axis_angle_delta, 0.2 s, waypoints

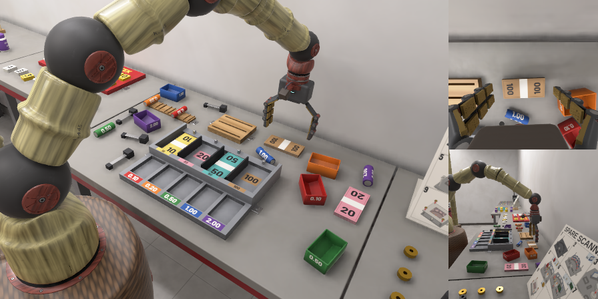R 739 143 48, 1 0 -100, 46 -89 0, 130. Base. Camera 93 -507 630, 43 68 -60, 86 -51 4

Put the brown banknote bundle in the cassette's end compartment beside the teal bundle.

position: 0.2 0.0 -0.7; rotation: 0.11 0.38 0.92 0.1
base: 0.0 0.0 0.0
